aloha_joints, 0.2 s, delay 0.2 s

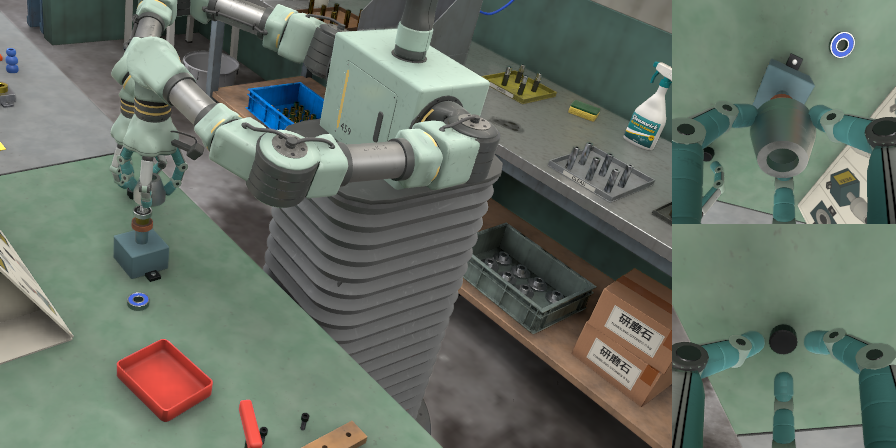R joints 104 54 -119 114 -113 84 -114, 444 -290 51, 0 0 -100, 85 -53 0, 39, tips 0 -27 146, 24 14 146, -24 14 146. L joints 91 2 -77 78 -138 129 89, 507 -58 170, 0 0 -100, 50 87 0, 48, tips 0 31 146, 28 -16 146, -27 -16 146. Torso joints 330. Base. Camera 942 969 874, -54 -64 -54, -82 55 18
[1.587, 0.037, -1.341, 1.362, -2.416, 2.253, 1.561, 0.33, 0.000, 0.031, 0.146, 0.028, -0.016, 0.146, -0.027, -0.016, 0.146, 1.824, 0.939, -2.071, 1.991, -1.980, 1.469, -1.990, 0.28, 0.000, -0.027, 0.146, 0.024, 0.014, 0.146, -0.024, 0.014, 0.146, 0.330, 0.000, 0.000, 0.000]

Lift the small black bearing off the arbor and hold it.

[1.518, 0.325, -1.321, 1.749, -2.401, 2.271, 1.644, 0.23, 0.000, 0.005, 0.133, -0.005, 0.003, 0.126, 0.005, 0.003, 0.126, 1.951, 0.755, -1.983, 1.932, -1.844, 1.603, -2.105, 0.29, 0.000, -0.028, 0.147, 0.024, 0.014, 0.146, -0.025, 0.015, 0.147, 0.330, 0.000, 0.000, 0.000]
